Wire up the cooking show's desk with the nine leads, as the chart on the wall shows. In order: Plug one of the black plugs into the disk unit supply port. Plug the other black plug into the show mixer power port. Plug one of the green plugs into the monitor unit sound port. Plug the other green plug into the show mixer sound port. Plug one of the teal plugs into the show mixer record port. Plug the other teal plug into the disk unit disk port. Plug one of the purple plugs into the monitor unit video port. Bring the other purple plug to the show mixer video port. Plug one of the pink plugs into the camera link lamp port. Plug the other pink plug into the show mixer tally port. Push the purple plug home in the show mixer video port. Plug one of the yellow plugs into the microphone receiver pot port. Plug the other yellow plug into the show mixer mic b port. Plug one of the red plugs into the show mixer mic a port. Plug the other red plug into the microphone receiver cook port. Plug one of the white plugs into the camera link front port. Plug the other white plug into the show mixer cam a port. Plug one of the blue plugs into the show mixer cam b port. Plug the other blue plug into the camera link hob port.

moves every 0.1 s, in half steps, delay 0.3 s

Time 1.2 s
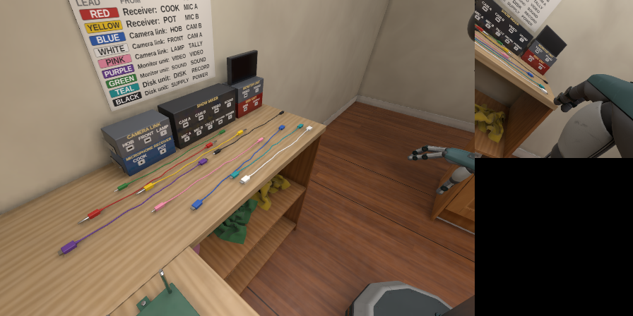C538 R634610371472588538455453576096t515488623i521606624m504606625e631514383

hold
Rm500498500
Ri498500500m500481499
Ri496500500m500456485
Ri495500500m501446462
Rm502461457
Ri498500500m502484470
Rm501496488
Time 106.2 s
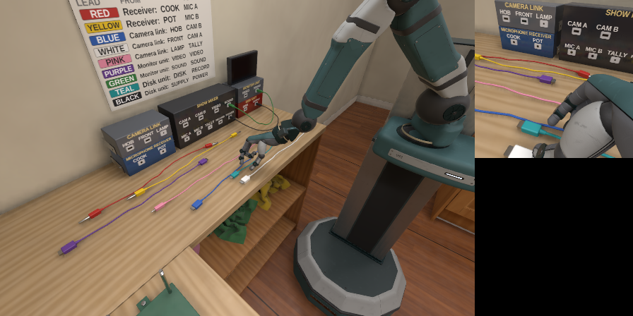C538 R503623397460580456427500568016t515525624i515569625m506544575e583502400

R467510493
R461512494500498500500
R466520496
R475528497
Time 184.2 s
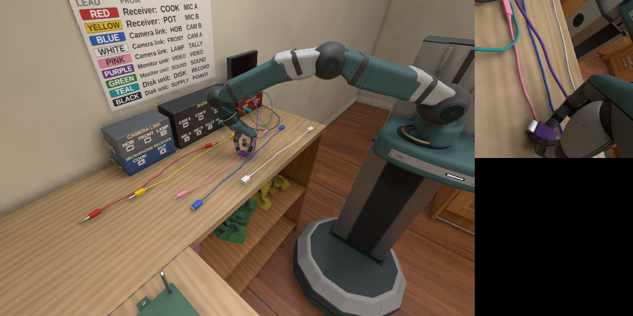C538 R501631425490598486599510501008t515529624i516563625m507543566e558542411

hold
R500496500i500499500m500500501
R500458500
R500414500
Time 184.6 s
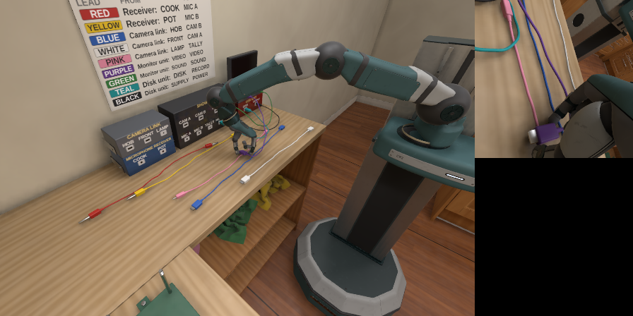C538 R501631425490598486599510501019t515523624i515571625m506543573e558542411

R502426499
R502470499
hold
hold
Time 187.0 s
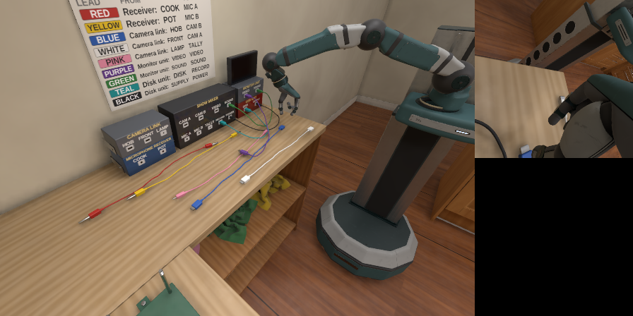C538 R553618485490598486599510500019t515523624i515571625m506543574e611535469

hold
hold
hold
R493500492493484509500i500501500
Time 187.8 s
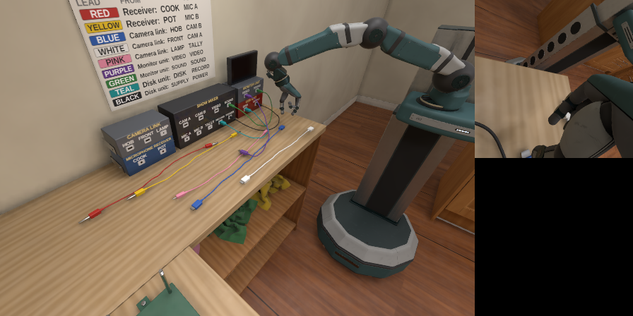C538 R553618485487597481599515508019t515523624i515571625m506543574e614534471

R467500466482426535500
R466502468485426534500
R466502468489424532500
R465502465493424533500
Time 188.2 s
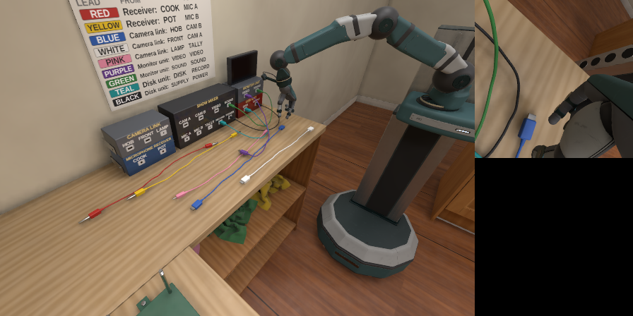C538 R546618477480588457578541548020t515522624i515571625m506543574e617527468

R465502465497424531500
R465500465501422530500
R464500463504422531500
R463500461508422531500
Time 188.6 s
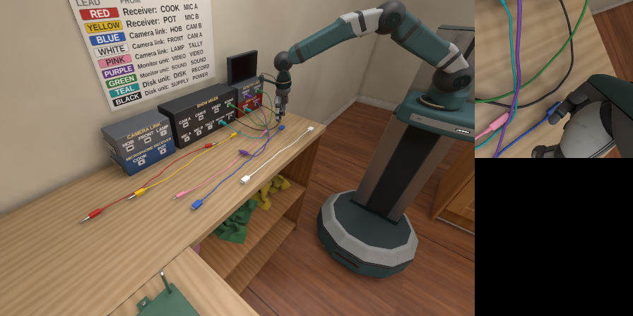C538 R539619469489580441529559575019t515522624i515571625m506543574e619522465

R465500460512424530500
R465498460514424529500
R467498459517424528500
R466500457522424528500
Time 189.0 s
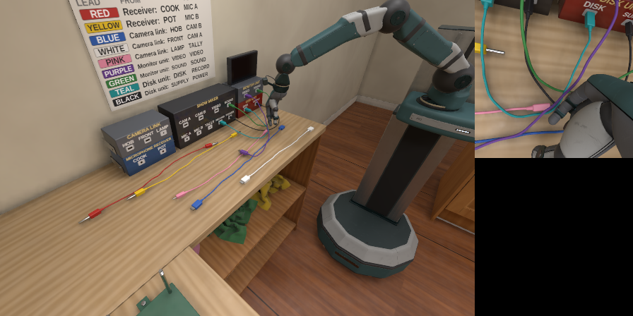C538 R532619461506582443470556577019t515522624i515571625m506543574e620521462

R468500457524426529500
R468500457527428530500
R469498454529428530500
R471500453533430530500
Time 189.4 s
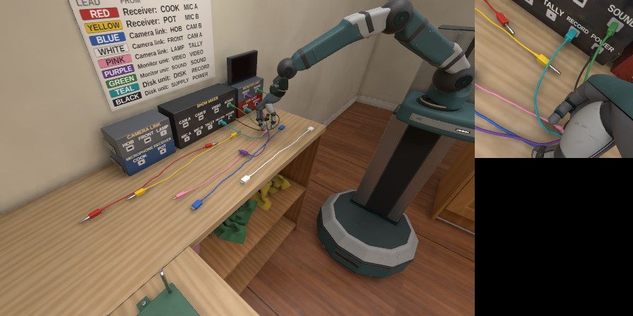C538 R525619454516591463422535552019t515522624i515571625m506543574e620521458

R472502455536432531500
R474500455538434530500
R476502456542436531500
R476504456545436532500
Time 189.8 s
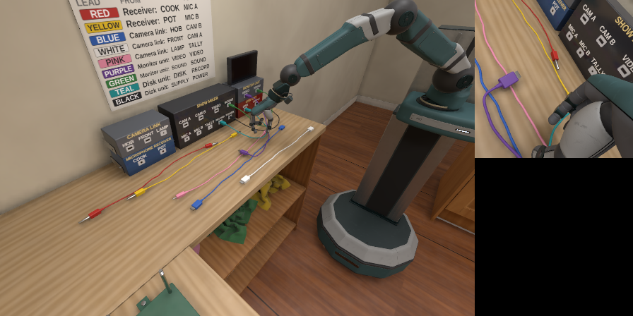C538 R518619445507599492401508508019t515522624i515571625m506543574e619521453

R474504456545440534500
R474506455548442535500
R474508456551446538500
R477514458554448539500
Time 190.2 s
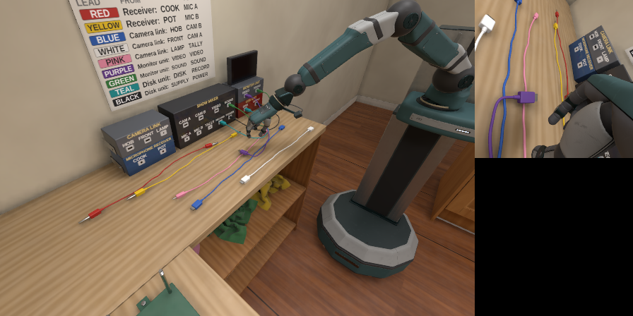C538 R511619437481596522409491460019t515522624i515571625m506543574e619521448

R478520459553454537500
R481524467545464532500
R486524475534476525500
R492516486518486514500
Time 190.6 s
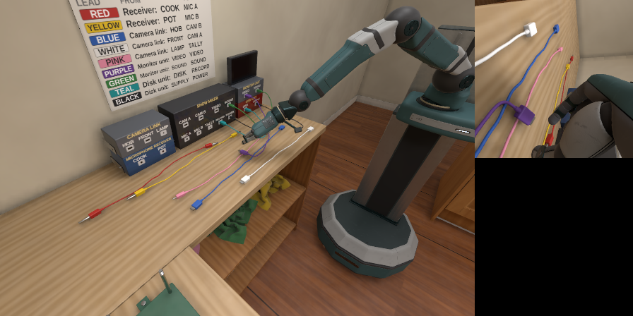C538 R504621429444573540435492424019t515522624i515571625m506543574e618525443

hold
hold
hold
R503500501493504505500
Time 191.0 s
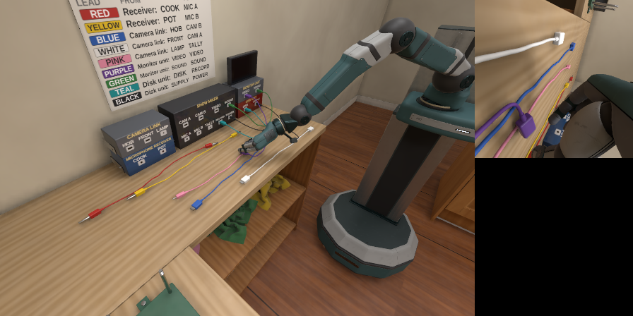C538 R501624425428554543448500414019t515522624i515571625m506543574e615531440

R503502501485506510500
R504502500478508515500
R507506502475508518500
R505516502477508518500
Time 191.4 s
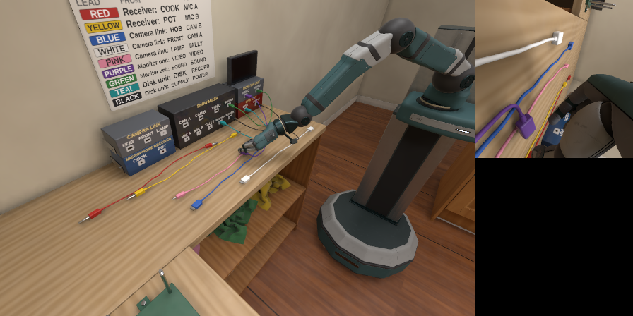C538 R501624425428554543447496415019t515522624i515571625m506543574e615532440

R505528502482506514500
R503528501488502509500
R500524500
R500512500
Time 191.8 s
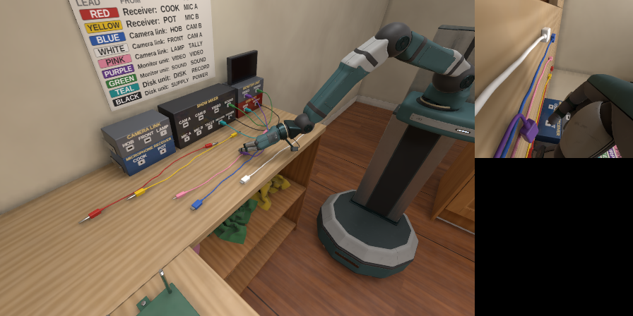C538 R502626425424552538444475421019t515522624i515571625m506543574e613535440

hold
Rt500505500i500496500
R500502500501500502500
Ri500496500
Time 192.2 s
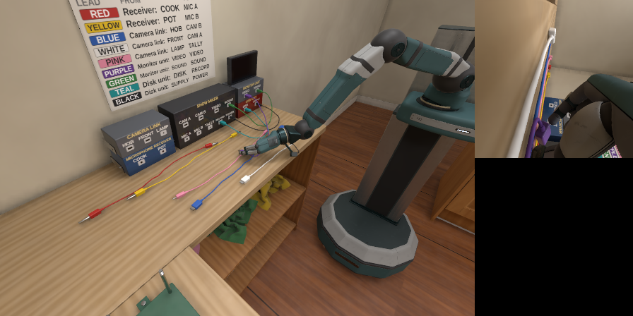C538 R502630425423552537444471422019t515522624i515571625m506543574e612539440

Rt501504500i500495500
Rt500504500
Ri500495500
Rt500504500i500495500
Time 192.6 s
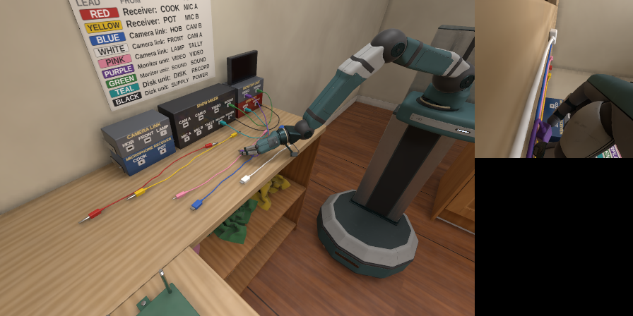C538 R503630425423552537444472422013t515527624i515567625m506543574e612539440

Rt500502499i500497499
Rt501506498i501494498m500500497
Rt501506498i501493497
Rt501507498i501492498m500500497
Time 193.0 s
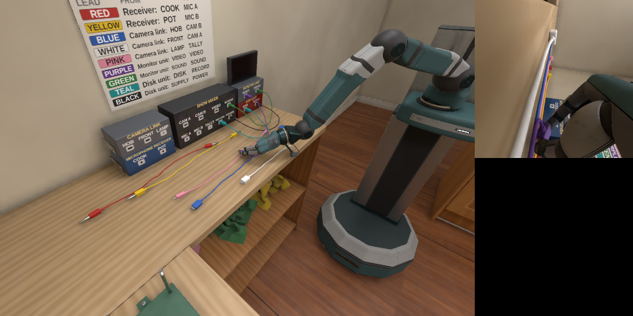C538 R503630425423552537444472422008t515530625i515564626m506543574e612539440

Ri501493498m500500497
R499500496m500500497
Rm500500497
hold
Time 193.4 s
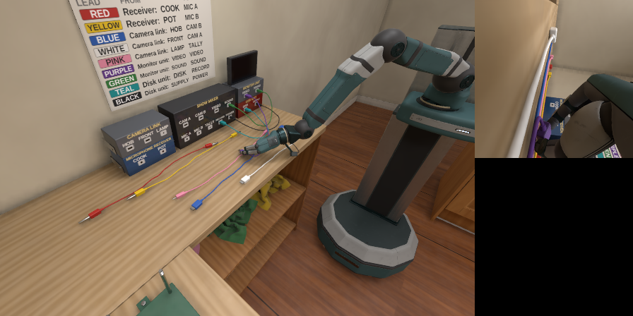C538 R503630425423552537444472422007t516531624i515563625m506544571e612539440

Rt500507499m500500497
Rt500508498i501491497m500500497
Rt500510497i501490497m500500497
R499498496t500511497m500500497
R499476496i502489497m500501498
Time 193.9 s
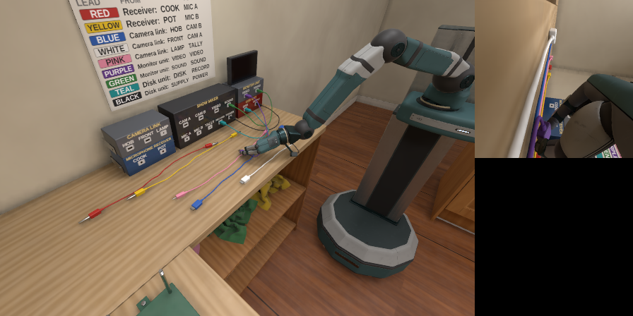C538 R502630425423552537444472422007t516531624i515563625m506544567e612539440

R499450498
R498422505
R493410516504502499500
R480420538509504494500
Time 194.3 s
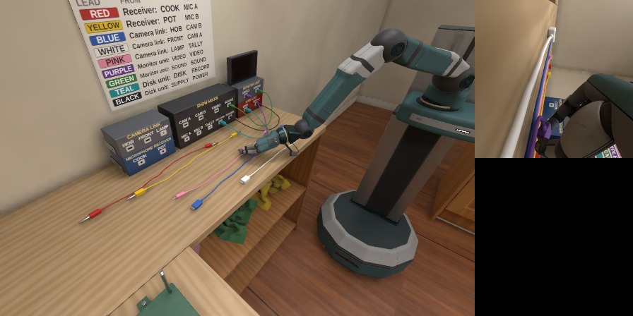C538 R502628425423552537444472422006t515532624i515563625m506544563e612537440

R468440560512506491500
R459468576513508489500
R456488586515508488500
R453498589514508486500
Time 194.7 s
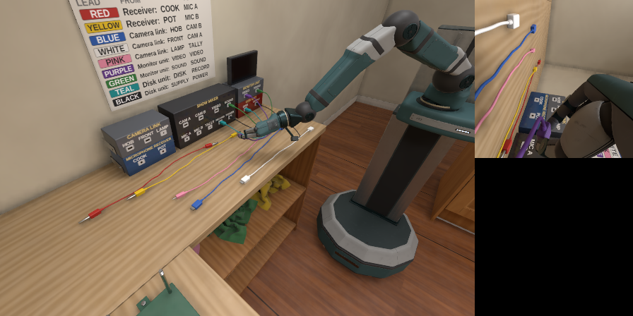C538 R500611429424551540443475422007t515532624i516562625m506545563e617526443

R453502589514508486500
R453502587514508486500
R451502584513506489500
R457500566508506493500
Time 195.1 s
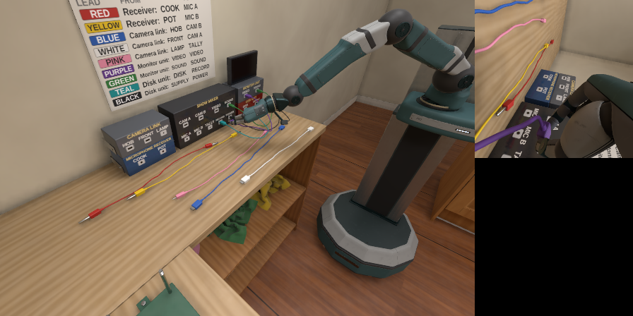C538 R491607447431554549436488424007t515532624i516562625m506545563e615528449

R466500544
R480498521
hold
R501500502500500500500
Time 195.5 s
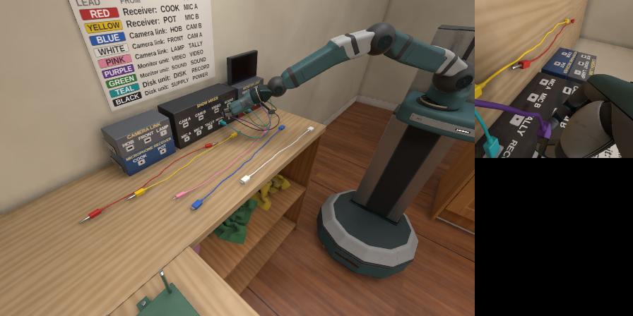C538 R481608464439555557432500427007t515532624i516562625m506545563e611537456

hold
hold
hold
R495496504493504494500
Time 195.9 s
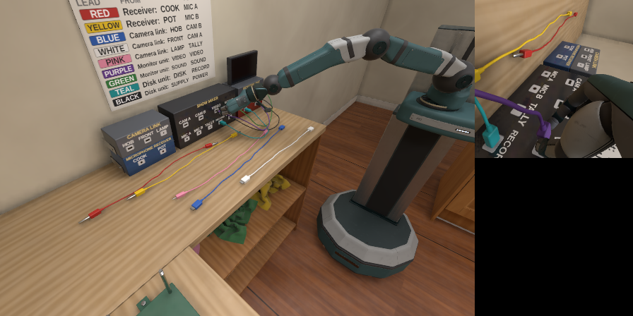C538 R479608467440555558431501427007t515532624i516563625m506545563e610541457

R492496507486508486500
R490496508483512483500
R492494507483512483500
R496496506489508489500
R497500503
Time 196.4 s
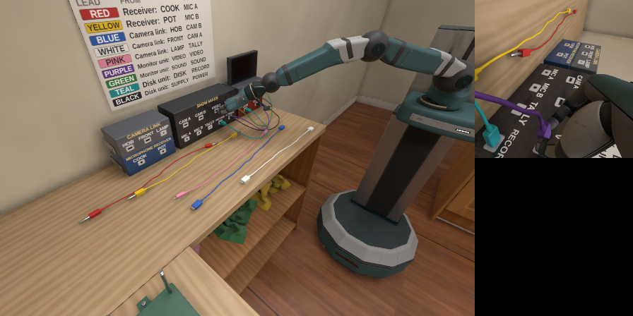C538 R478608468444560557429501429007t515532624i516563625m506545563e609543457

R496500501
R496500501
R495500504
R495498504
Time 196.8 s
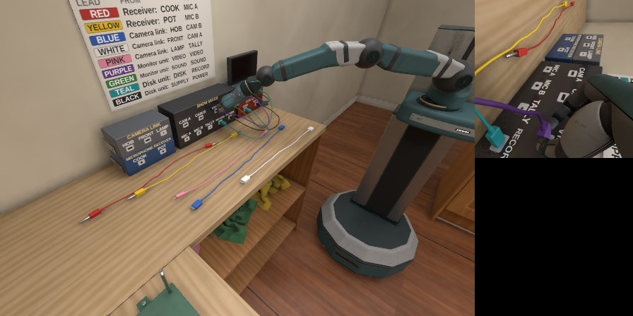C538 R477607469453569554425501434007t515532624i516563625m506545563e608548458

R497500503503498503500
R498502501505498507500t501510498
R498504501506498509500
R497504499506496509500
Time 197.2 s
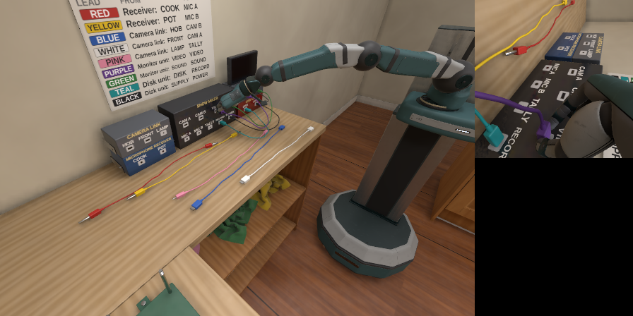C538 R476607470453569555425501434006t515532624i516562625m506545563e607550458

R497504499505498507500
R498504501505498507500
hold
R498502501501500502500
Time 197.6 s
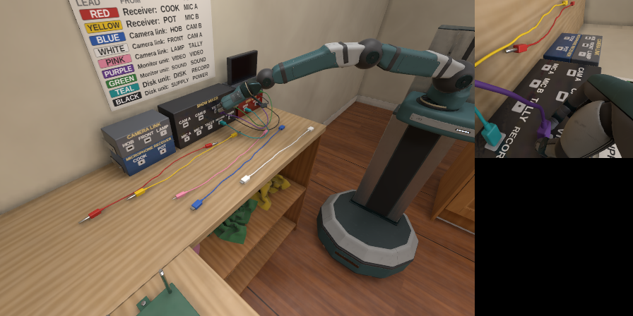C538 R476608470448564556427500432006t516532624i516562625m506545563e608548458

hold
hold
R495500504t501513496i502487496
R492500507t502523491i504478491m500500501
